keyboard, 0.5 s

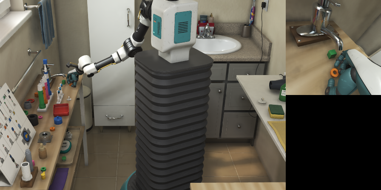R -463 1045 2235, -21 97 -15, -58 0 81, 20, tips 17 22 106, 17 71 107, 6 44 74, -10 40 66, -21 39 60. Base. Camera 1040, 0 44 90, 100 0 0

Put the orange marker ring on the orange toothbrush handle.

> w1 x8 thumb 0 5 -1 index 0 -5 0
